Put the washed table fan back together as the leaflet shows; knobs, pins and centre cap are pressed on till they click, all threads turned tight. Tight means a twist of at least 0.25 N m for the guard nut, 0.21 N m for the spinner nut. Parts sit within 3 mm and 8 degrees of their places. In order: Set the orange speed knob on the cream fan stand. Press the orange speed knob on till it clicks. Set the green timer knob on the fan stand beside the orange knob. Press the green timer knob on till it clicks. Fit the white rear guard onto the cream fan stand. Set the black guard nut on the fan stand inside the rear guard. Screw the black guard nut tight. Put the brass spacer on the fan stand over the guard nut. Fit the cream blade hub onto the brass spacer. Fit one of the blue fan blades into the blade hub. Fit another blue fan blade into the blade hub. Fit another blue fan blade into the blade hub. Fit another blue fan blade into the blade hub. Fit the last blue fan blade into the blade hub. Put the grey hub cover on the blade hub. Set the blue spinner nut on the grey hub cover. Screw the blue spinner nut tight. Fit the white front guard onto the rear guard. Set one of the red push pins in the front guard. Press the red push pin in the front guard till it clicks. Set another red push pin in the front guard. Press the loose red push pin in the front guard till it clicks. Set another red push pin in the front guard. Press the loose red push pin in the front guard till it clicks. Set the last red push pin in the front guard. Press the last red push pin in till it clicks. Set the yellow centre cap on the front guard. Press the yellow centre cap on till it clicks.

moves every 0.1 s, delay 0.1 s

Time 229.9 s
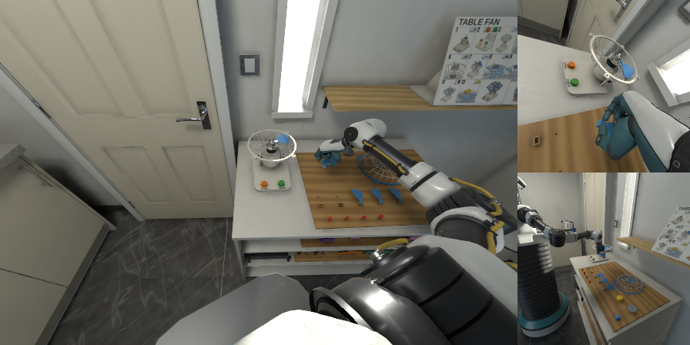C548 R571637387506600495429507570000t518536606i518558608m507545564r490543556l478542551e605588296 E474547

R474483524500523499500
R472485522500523499500
R473487520500522499500
R473489518500522499500
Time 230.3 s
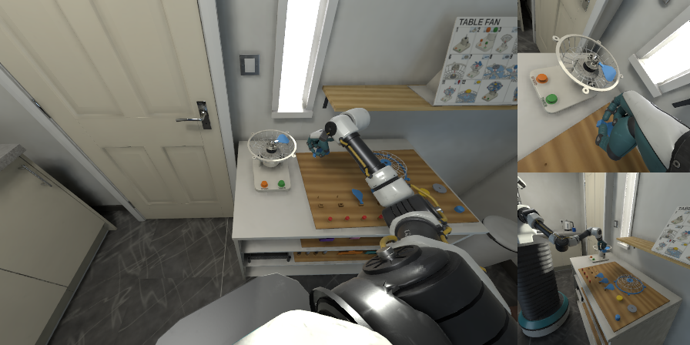C549 R561632396505600493453508588000t518536606i518558608m507545564r490543556l478542551e589601303 E474547

R475491516500522498500
R476493514500522498500
R476494512500522499500
R475495511500522499500
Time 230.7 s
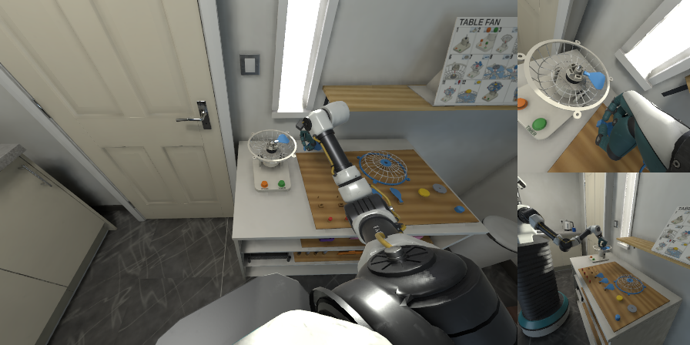C549 R553630401504600492476509597000t518536606i518558608m507545564r490543556l478542551e575607308 E474547

R474496511500522499500
R473497511500523499500
R473498510500523499500
R473498510500522499500
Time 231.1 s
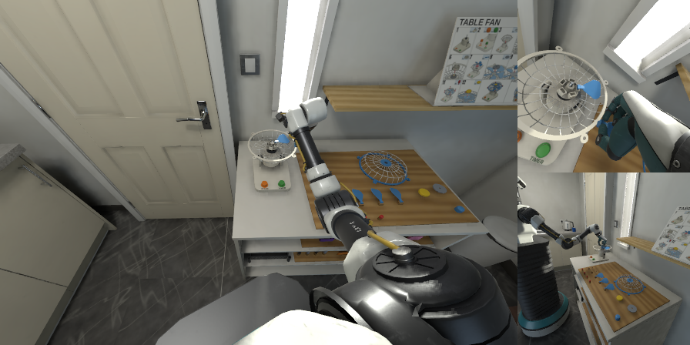C549 R542629406501600490508510599000t518536606i518558608m507545564r490543556l478542551e552610314 E474547

R473498509499522499500
R472498509499522499500
R472498509500523499500
R472498510500522499500
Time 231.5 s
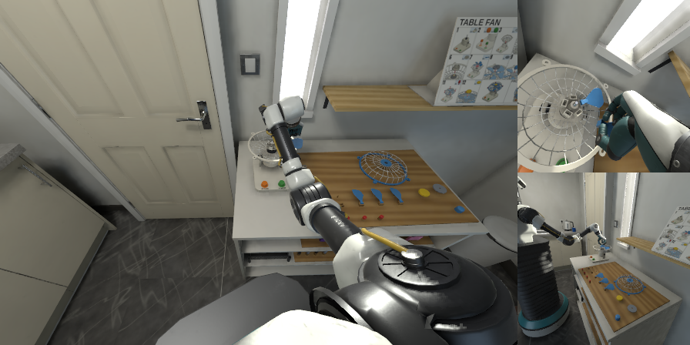C549 R532629410499599489536511593000t518536606i518558608m507545564r490543556l478542551e536605317 E474547

R473498510500522499500
R478498507500517499500
hold
R496498500500503500500
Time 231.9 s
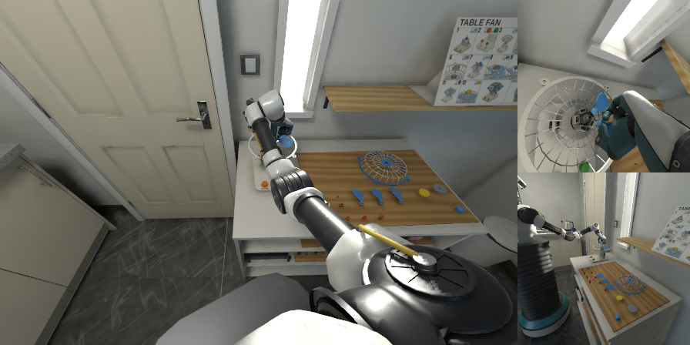C549 R524629413498599489556510582000t518536606i518558608m507545564r490543556l478542551e525598321 E474547

hold
hold
R501503498504502498500
R502508498507504496500
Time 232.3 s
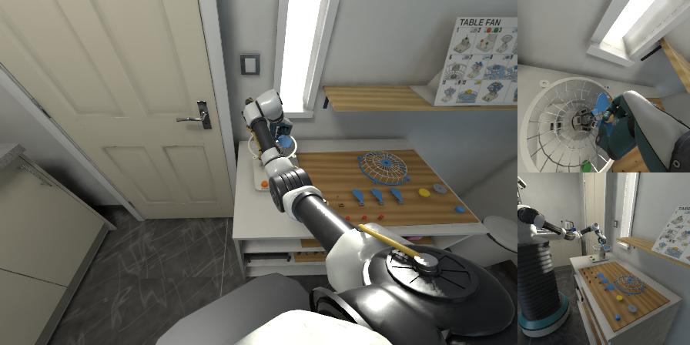C549 R524629413497599489557511582000t518536606i518558608m507545564r490543556l478542551e525598321 E474547

R503513497509505496500
R503511498509505496500
R502507498
R500502499503501499500
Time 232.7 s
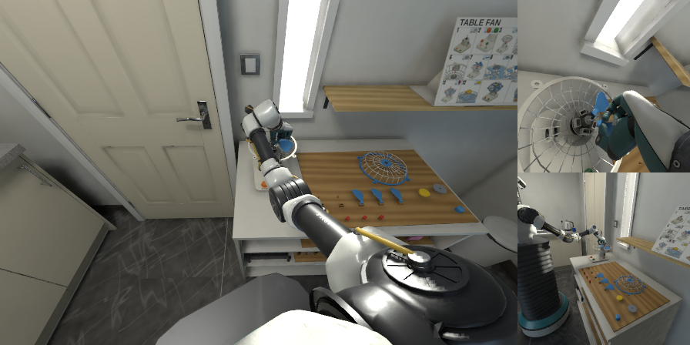C549 R525634413502600500562498578000t518536606i518558608m507545564r490543556l478542551e525604316 E474547

hold
hold
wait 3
R500498497
hold
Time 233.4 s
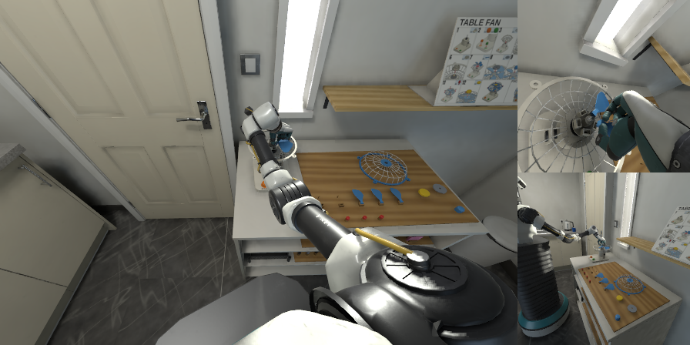C549 R525634413502600501562498578000t518536606i518558608m507545564r490543556l478542551e525604316 E474547

hold
R500498499
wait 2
R499500498
R499503498
R499505498
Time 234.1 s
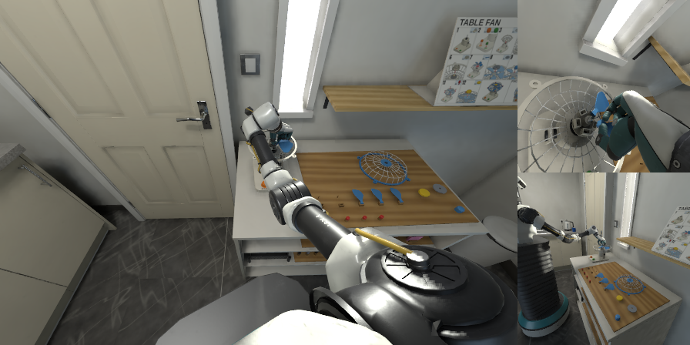C549 R526635413502600501562498578000t518536606i518558608m507545564r490543556l478542551e526605316 E474547

R499505499
hold
hold
hold
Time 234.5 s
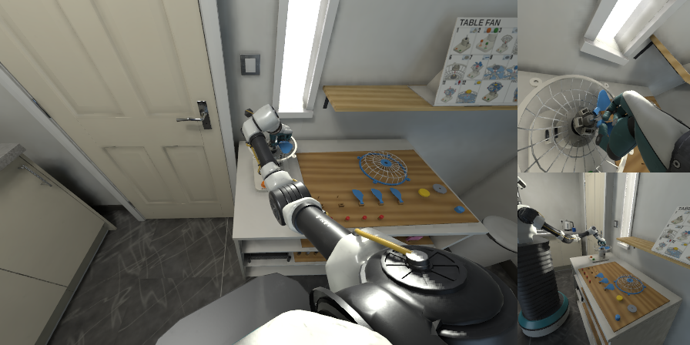C548 R525636413502600501562498578000t518536606i518558608m507545564r490543556l478542551e525605316 E474547

R500498499
R500496499
R500493498
R499491498
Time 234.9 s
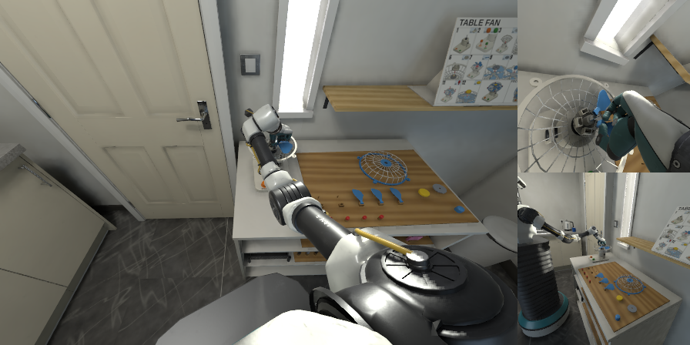C549 R525636413502600501562498578000t518536606i518558608m507545564r490543556l478542551e525605316 E474547

hold
hold
hold
R500498499
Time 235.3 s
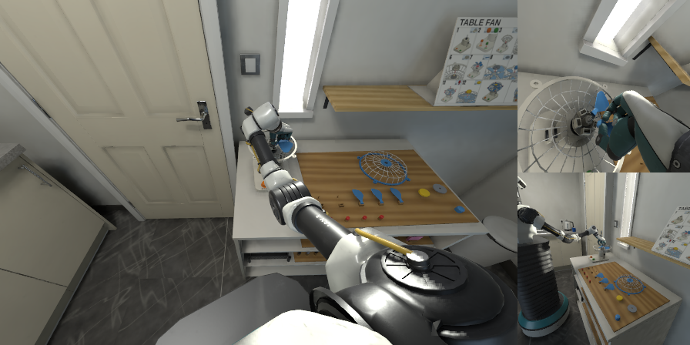C549 R525634413502600501562498578000t518536606i518558608m507545564r490543556l478542551e525604316 E474547

hold
R500499499
R499502499
R499504499
R499505499
R499503499
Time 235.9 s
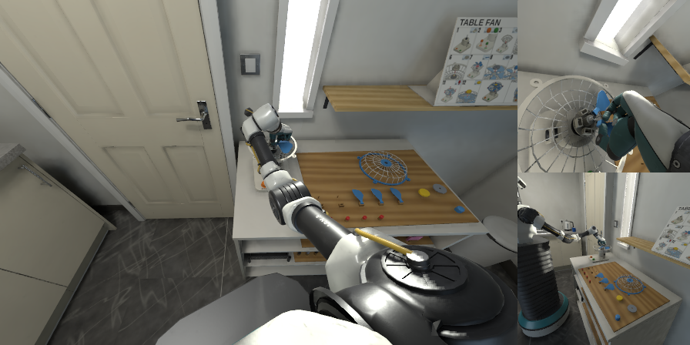C549 R525636413502600501562498578000t518536606i518558608m507545564r490543556l478542551e525604316 E474547

hold
hold
hold
R500495499
R500493499
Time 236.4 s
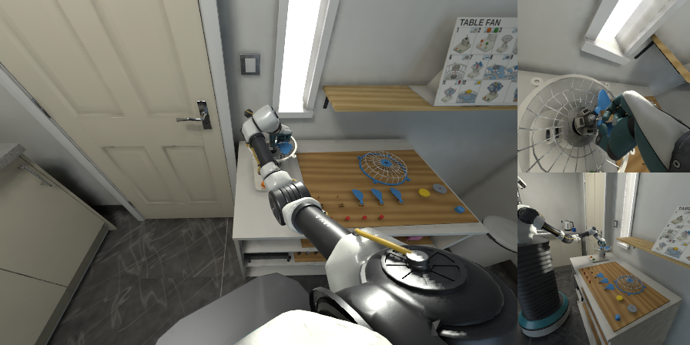C549 R525637413502600501562498578000t518536606i518558608m507545564r490543556l478542551e525605316 E474547

R500491499
R500491498
hold
hold
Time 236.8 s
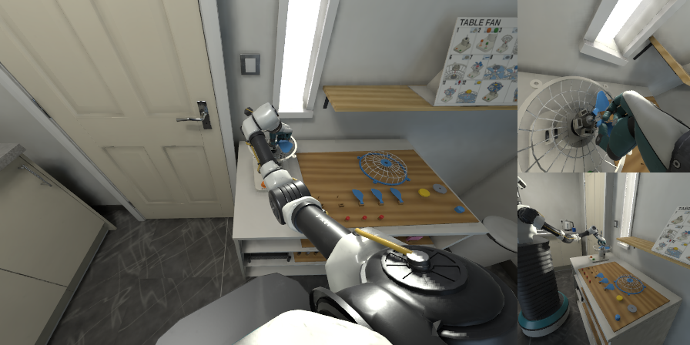C549 R525635413502600501562498578000t518536606i518558608m507545564r490543556l478542551e525604316 E474547

R499498499
hold
hold
R501501499
R502504499
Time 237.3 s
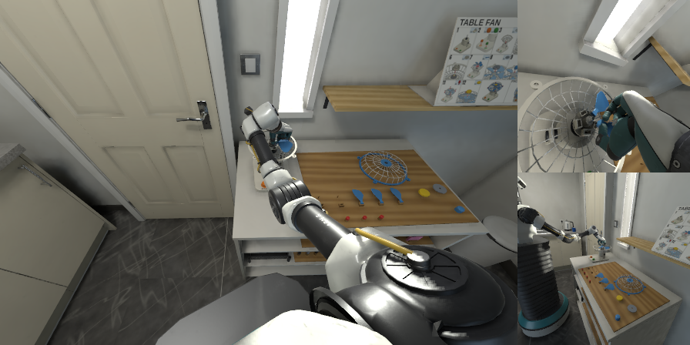C549 R525634414502600501562498578000t518536606i518558608m507545564r490543556l478542551e525604316 E474547

R502506499
R500506499
hold
hold
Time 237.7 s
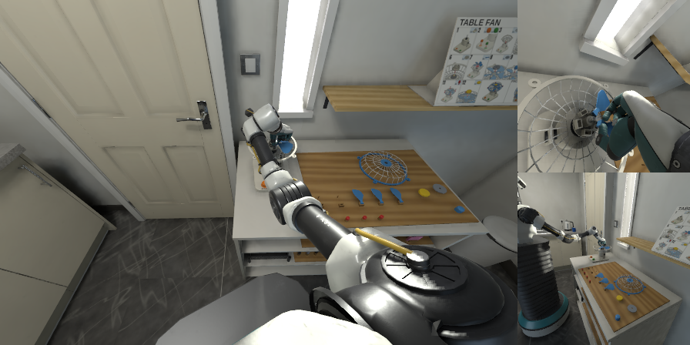C548 R526636414502600501562498578000t518536606i518558607m507545564r490543556l478542551e526604316 E474547

hold
R499500498
R500498498
R500495498
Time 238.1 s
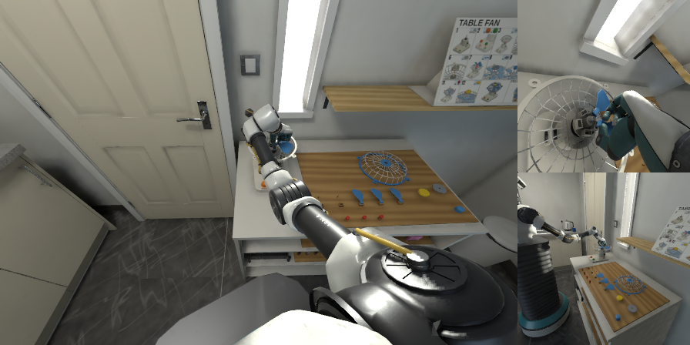C548 R526636414502600501562498578000t518536606i518558607m507545564r490543556l478542551e526604317 E474547

R500493498
R499493498
hold
hold
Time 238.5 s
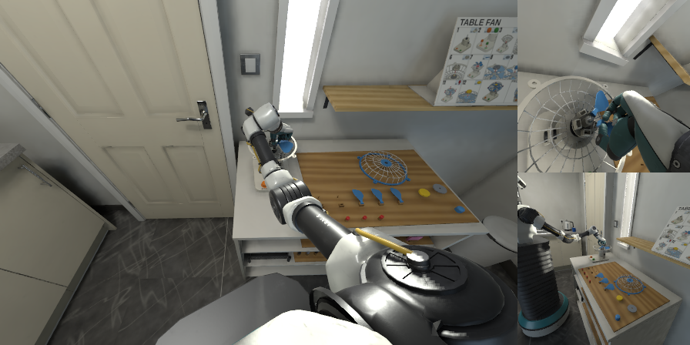C549 R526635414502600501562498578000t518536606i518558607m507545564r490543556l478542551e526604316 E474547

hold
R499500499500498500500
R498502499500496500500
R498504499
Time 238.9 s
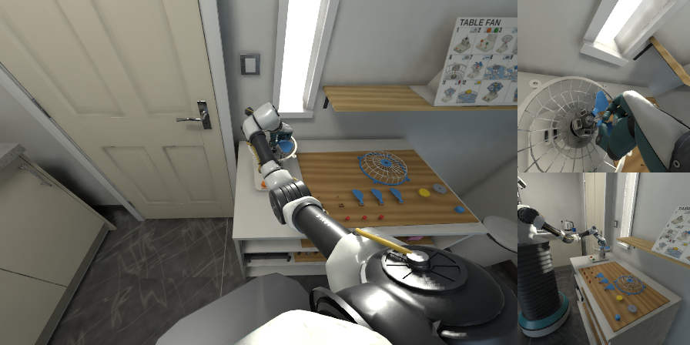C549 R526636414502600501560498580000t518536606i518558607m507545564r490543556l478542551e526604316 E474547

R499504498
hold
hold
hold
